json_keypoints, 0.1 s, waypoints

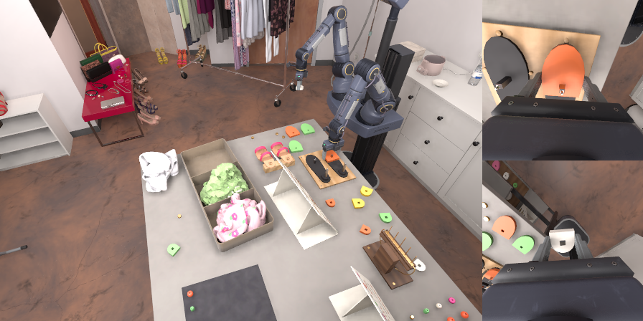R 353 -250 206, 0 0 -100, -63 -78 0, 46. L 395 273 34, 0 0 -100, -100 1 0, 81. Base. Camera 1206 1257 1241, -18 -68 -71, -95 32 -7
{"right": {"points": [352.3, -250.2, 326.0, 373.4, -224.6, 206.1, 331.8, -276.0, 206.0]}, "left": {"points": [395.5, 272.6, 154.1, 344.5, 272.9, 34.2, 445.7, 272.3, 33.9]}, "base": [0.0, 0.0, 0.000]}

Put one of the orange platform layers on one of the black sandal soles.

{"right": {"points": [352.6, -250.6, 326.0, 370.3, -228.7, 206.0, 335.1, -272.6, 206.0]}, "left": {"points": [395.1, 272.9, 154.1, 336.5, 273.6, 34.2, 453.3, 272.0, 34.0]}, "base": [0.0, -0.9, 0.000]}
